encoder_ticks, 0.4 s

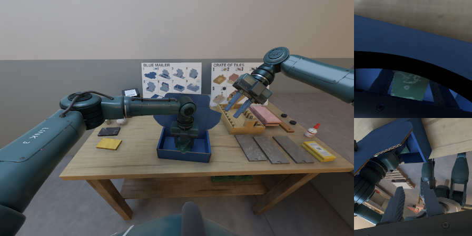R joints 100 39 -92 70 139 -97 44, 487 -155 217, -38 55 -74, -23 -83 -50, 30. L joints 89 14 -98 82 90 -81 68, 481 13 22, -1 0 -100, -1 -100 0, 57. Torso joints 333. Base. Head 6 37. Camera 116 9 455, 79 8 -60, 10 -99 0
3191,2488,999,2841,3624,944,2544,30,3055,2202,928,2982,3075,1126,2822,57,333,0,0,2048,2113,2470

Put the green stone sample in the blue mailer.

3191,2488,999,2841,3624,944,2544,30,3046,2201,925,2979,3068,1133,2822,48,333,0,0,2048,2113,2470
